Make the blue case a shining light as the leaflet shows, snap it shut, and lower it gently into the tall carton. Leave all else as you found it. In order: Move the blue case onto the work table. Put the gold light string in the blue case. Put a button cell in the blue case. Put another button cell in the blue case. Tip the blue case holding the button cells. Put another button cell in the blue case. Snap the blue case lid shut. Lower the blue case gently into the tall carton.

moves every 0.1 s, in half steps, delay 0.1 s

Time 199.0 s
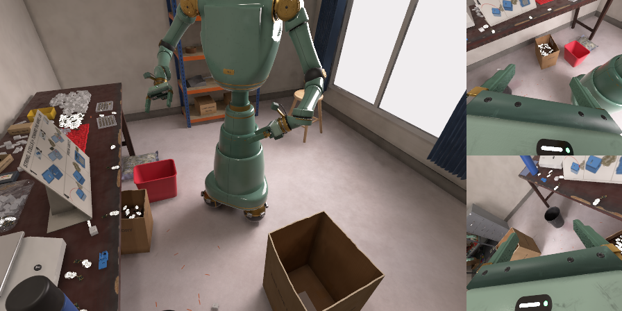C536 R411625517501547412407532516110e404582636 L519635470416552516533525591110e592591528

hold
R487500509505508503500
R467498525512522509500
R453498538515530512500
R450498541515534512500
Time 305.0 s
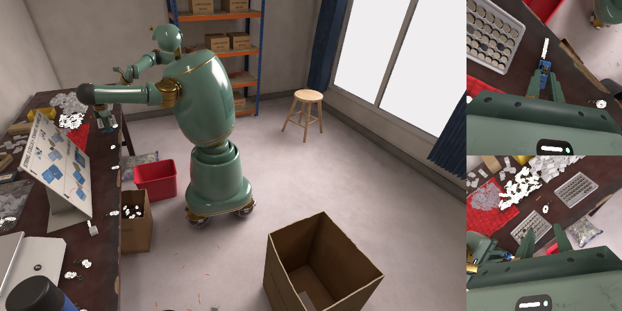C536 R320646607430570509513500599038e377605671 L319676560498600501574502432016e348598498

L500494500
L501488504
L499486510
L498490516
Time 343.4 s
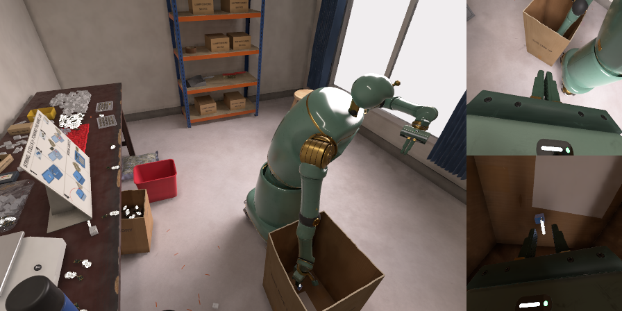C536 R588841422500600500426500433030e583715432 L704673492450571451430500572004e714645588

hold
R501492502502498500500e451496473
R502478500500498500500e409490450
R499468498
R499460498
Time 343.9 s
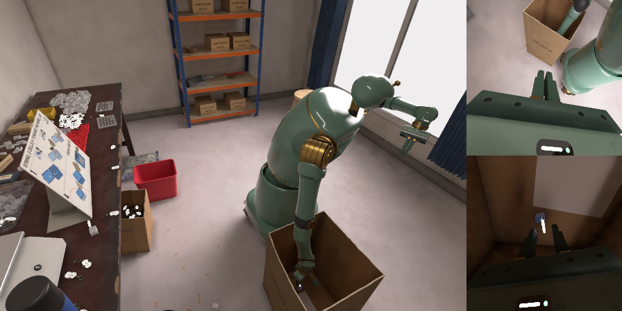C536 R588839422499600501427500432030e574714427 L704672492449571451430500572004e714645588

R501450496
R501434496
R500414498
R499400498
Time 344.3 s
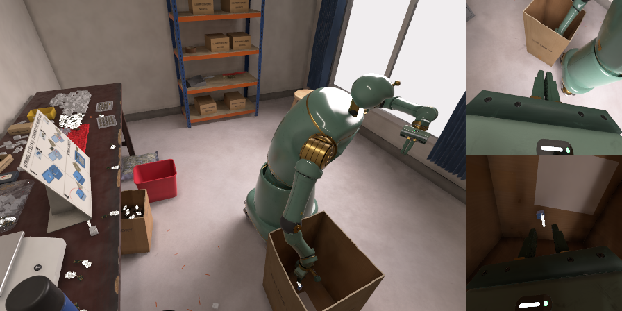C536 R588831422499600500427500432030e557709419 L704673492449571451430500572004e714645588

R498394500500500500500e426450467
R500394498
R502394492
R503396488
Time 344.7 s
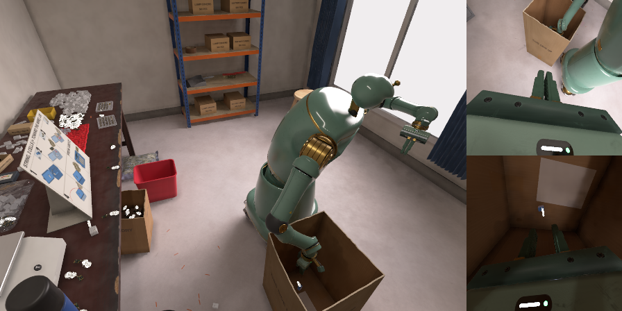C536 R588806421500600499427499432030e541698411 L704672492449571451430500572004e714645588

R503396486
R503398486
R503404488500500500500
R502426490
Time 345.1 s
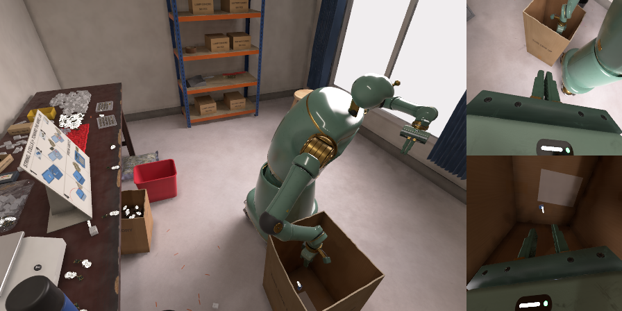C536 R589783418500600500427500432030e533686401 L704673492449571451430500572004e714645588

R501460496
R500486498
hold
hold
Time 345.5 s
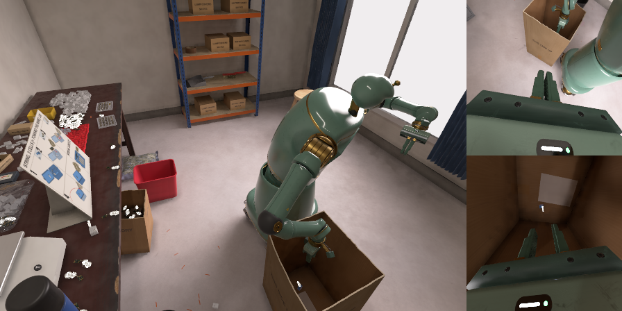C536 R590772417500600499427499432030e532680397 L704673492449571451430500572004e714645588

R500498502
hold
R500498500 L500496500
R500490500e498492500 L498488501e498494501
R502480500e498480500 L498478501499500498500e496488501
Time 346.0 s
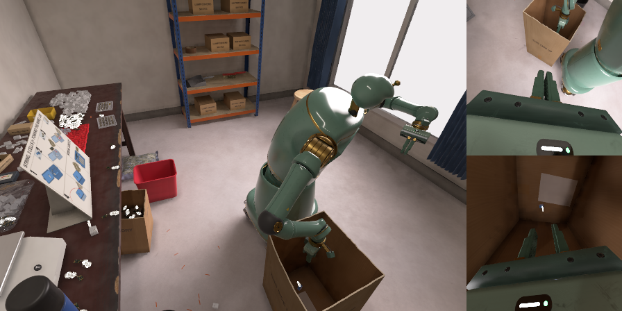C536 R590772417500600499427499432030e532679397 L705672492450571451430500572004e714645588

R502470500500500498500e500470500 L498468501e494482500
R500460500e498462501 L498460501e494474499
R500452498e496456499 L498452501e495472497
R500448500e496454499 L498446501e495470495
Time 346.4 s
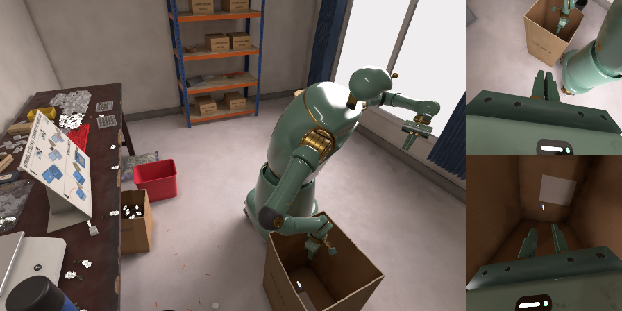C536 R590764416501600499427500432030e532673397 L704664492450571451430501572004e713641588

R500450500e496456501 L500448502e493468496
R500454500498500500500e497458503 L500456500e493468496
R500454500e497458503 L498456500e493466496
R500454500e497458505 L498454500e492464498
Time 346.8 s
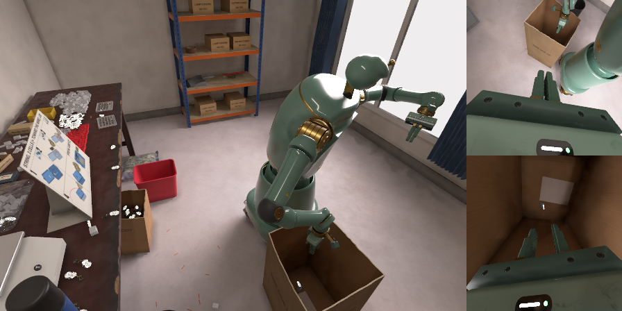C536 R590754416501600499427500432030e531664397 L704653492450571451430501572004e711634586

R498456500e497458505 L500454502e492462498
R498456501e497458505 L500456502e492464498
R500458502e497462505 L500460500e492464498
R500462500e498464508 L498462500e492464498
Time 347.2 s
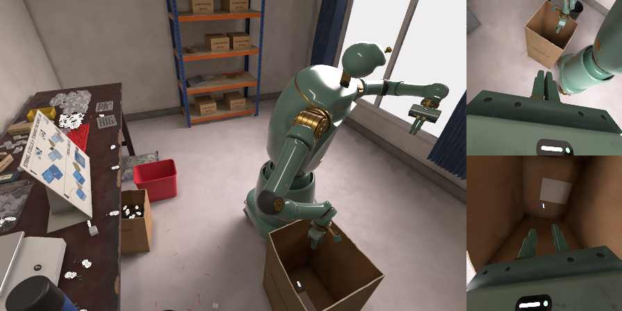C536 R590744416501600499427500432030e530654398 L704644492450571451430501572004e710626585

R500460500e499462506 L500460500e492464498
R500456502e497460505 L500458500e493464496
R500458502e497460505 L500458500e492462498
R500460500e499460506 L498458500e492462498
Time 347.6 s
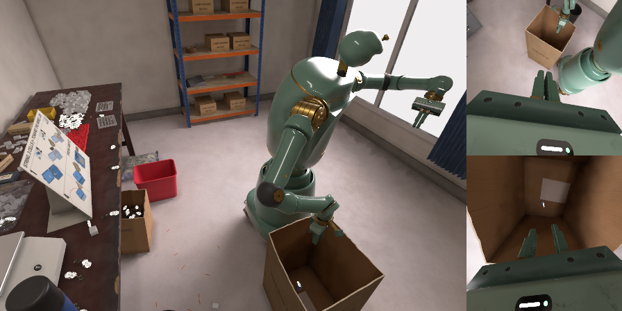C536 R590735416501600499427500432030e529646399 L704635492450571451430501572004e708618585

R500458500502500500500e499460506 L498458500e492460498
R498460501e499460506 L500460500e492460498
R498460500e499460504 L500460500e492462498
R500460500e499460504 L500462500e493462496
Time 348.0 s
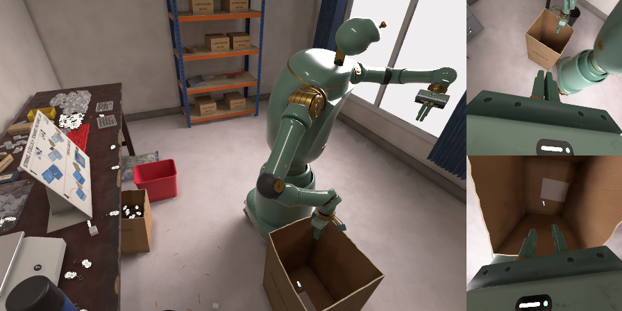C536 R590727416501600499426500432030e529637401 L704626492450571451430501572004e706609584

R500460502e499462504 L500462500e493462496
R498464501e500464506 L500466500e493462496
R498474501e502468509 L500474500e490466498
R500484502e505478505 L500486500e492476498
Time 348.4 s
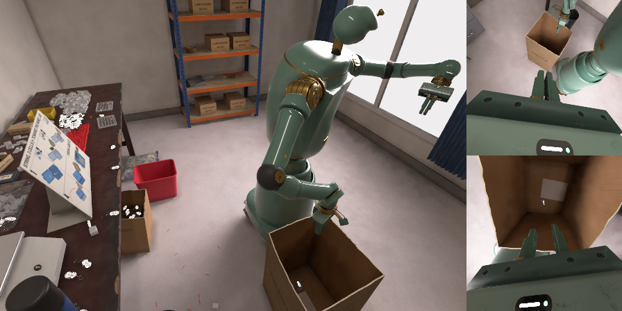C536 R590719416501600499426500432030e529629402 L704618492450571451430501572004e705601583

R500492502501500502500
L500500498501500502500
R500498500500500500500
hold
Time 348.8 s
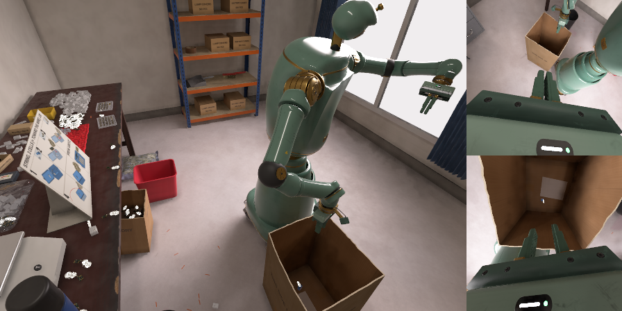C536 R590718417499600500426500432030e530626402 L704618492449571451430499572004e704598583

R498498500
hold
hold
hold
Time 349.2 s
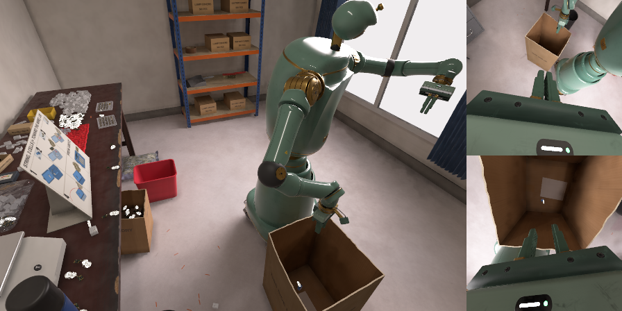C536 R590717417500600500426500432030e529626402 L704618492449571451430499572004e704598582

L500498502
hold
hold
hold
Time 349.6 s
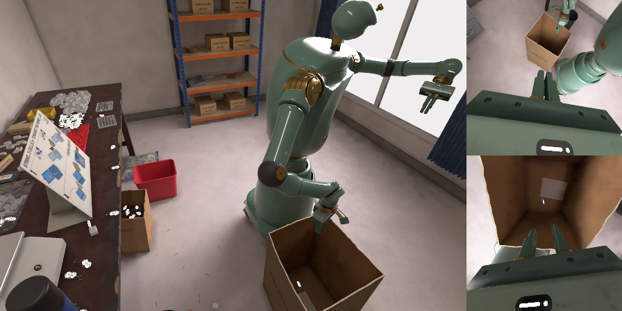C536 R590717417500600500426500432030e529626402 L704618492449571451430500572004e704598582

hold
hold
hold
hold
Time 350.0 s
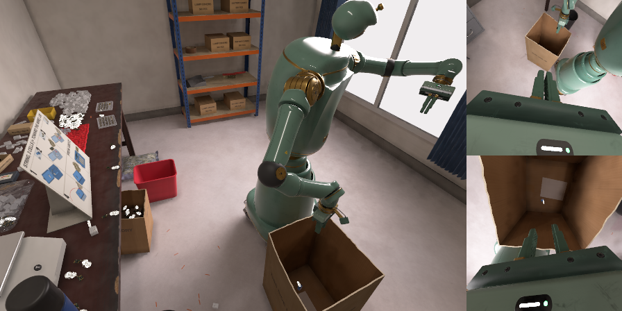C536 R590717417500600500426500432030e529626402 L704618492449571451430500572004e704598582

done
